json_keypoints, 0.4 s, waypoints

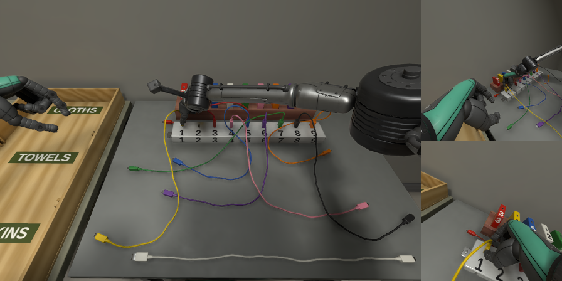R 602 89 69, 3 27 -96, 100 -2 3, 4, tips 16 34 125, 16 61 126, 7 45 63, -10 43 56, -22 42 50. L 421 312 238, 3 -58 -82, -91 32 -26, 12, tips 15 -27 124, 15 -66 125, 6 -44 74, -10 -40 66, -21 -39 60. Base. Head 0 44. Camera 123 0 520, 65 0 -76, 0 -100 0
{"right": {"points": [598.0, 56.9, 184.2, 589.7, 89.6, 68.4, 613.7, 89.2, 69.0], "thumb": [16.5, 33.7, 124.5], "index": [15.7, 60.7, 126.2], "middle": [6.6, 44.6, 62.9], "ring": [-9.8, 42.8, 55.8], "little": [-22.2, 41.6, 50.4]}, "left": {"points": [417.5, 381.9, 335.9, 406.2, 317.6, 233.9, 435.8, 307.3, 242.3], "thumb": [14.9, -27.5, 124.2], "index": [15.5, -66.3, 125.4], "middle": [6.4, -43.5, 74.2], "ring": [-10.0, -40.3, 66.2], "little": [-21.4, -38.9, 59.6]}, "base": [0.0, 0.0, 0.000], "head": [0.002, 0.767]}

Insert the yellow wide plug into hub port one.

{"right": {"points": [598.7, 57.9, 180.6, 591.8, 89.9, 64.7, 611.8, 89.4, 65.1], "thumb": [17.5, 53.6, 117.5], "index": [19.1, 40.1, 118.4], "middle": [6.5, 44.1, 63.7], "ring": [-10.0, 43.1, 56.4], "little": [-21.9, 41.7, 50.3]}, "left": {"points": [417.9, 381.4, 336.2, 406.6, 317.2, 234.2, 436.1, 306.8, 242.6], "thumb": [14.9, -27.6, 124.2], "index": [15.3, -66.1, 125.4], "middle": [6.3, -43.7, 73.9], "ring": [-10.0, -40.1, 66.2], "little": [-20.7, -39.1, 59.3]}, "base": [0.1, 0.2, 0.000]}
